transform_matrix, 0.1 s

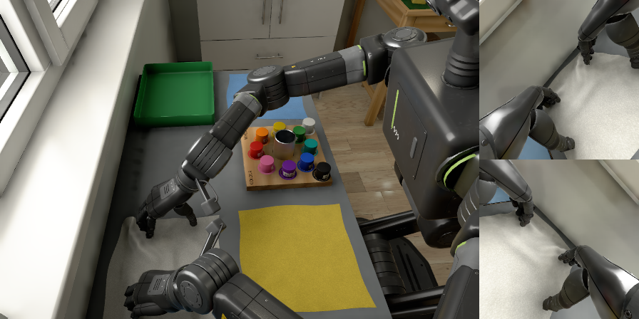R 623 100 21, 0 0 -100, 97 24 -1, 87, tips 16 -3 125, 21 99 126, 4 100 126, -13 101 122, -28 100 105. L 612 266 21, 0 0 -100, -97 24 0, 81, tips 16 1 124, 21 -93 125, 4 -97 125, -12 -96 122, -27 -92 108. Base. Camera 475 502 687, -1 -67 -74, -100 1 0
right matrix: -0.244 0.970 -0.004 0.623 0.970 0.244 -0.005 0.100 -0.004 -0.005 -1.000 0.021; gripper: 0.087; thumb: 0.016 -0.003 0.125; index: 0.021 0.099 0.126; middle: 0.004 0.100 0.126; ring: -0.013 0.101 0.122; little: -0.028 0.100 0.105
left matrix: -0.242 -0.970 -0.004 0.612 -0.970 0.242 -0.002 0.266 0.003 0.004 -1.000 0.021; gripper: 0.081; thumb: 0.016 0.001 0.124; index: 0.021 -0.093 0.125; middle: 0.004 -0.097 0.125; ring: -0.012 -0.096 0.122; little: -0.027 -0.092 0.108
base: 0.000 0.000 0.000

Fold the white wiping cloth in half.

right matrix: -0.263 0.965 -0.004 0.625 0.965 0.263 0.000 0.099 0.001 -0.004 -1.000 0.025; gripper: 0.070; thumb: 0.015 0.008 0.125; index: 0.021 0.091 0.126; middle: 0.004 0.088 0.126; ring: -0.013 0.089 0.122; little: -0.028 0.094 0.107
left matrix: -0.242 -0.970 -0.005 0.613 -0.970 0.242 -0.002 0.266 0.003 0.005 -1.000 0.025; gripper: 0.059; thumb: 0.015 -0.011 0.124; index: 0.021 -0.080 0.125; middle: 0.004 -0.086 0.125; ring: -0.012 -0.085 0.122; little: -0.028 -0.080 0.109
